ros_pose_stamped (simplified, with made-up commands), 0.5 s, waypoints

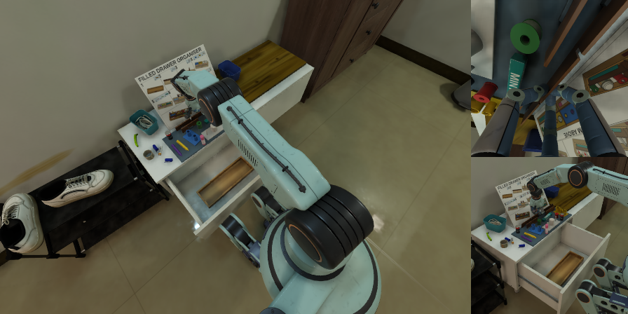R 697 -160 292, 10 -26 -96, 99 -3 12, 0, tips 0 -9 146, 5 5 146, -5 5 146. Base. Camera 71 167 1051, 34 -32 -89, -68 -73 0
pose: {position: {x: 0.6970, y: -0.1602, z: 0.2916}, orientation: {x: 0.715, y: 0.684, z: -0.053, w: 0.132}}
gripper: {position: 0.0000}
thumb: {thumb_x: 0.0000, thumb_y: -0.0090, thumb_z: 0.1461}
index: {index_x: 0.0054, index_y: 0.0048, index_z: 0.1455}
middle: {middle_x: -0.0048, middle_y: 0.0050, middle_z: 0.1460}
base: {forward: 0.0000, left: 0.0000, turn_left: 0.000}

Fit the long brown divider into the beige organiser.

pose: {position: {x: 0.6963, y: -0.1595, z: 0.3068}, orientation: {x: 0.716, y: 0.684, z: -0.051, w: 0.132}}
gripper: {position: 0.0250}
thumb: {thumb_x: 0.0000, thumb_y: 0.0135, thumb_z: 0.1312}
index: {index_x: -0.0206, index_y: -0.0121, index_z: 0.1235}
middle: {middle_x: 0.0210, middle_y: -0.0119, middle_z: 0.1232}
base: {forward: -0.0001, left: 0.0001, turn_left: 0.000}
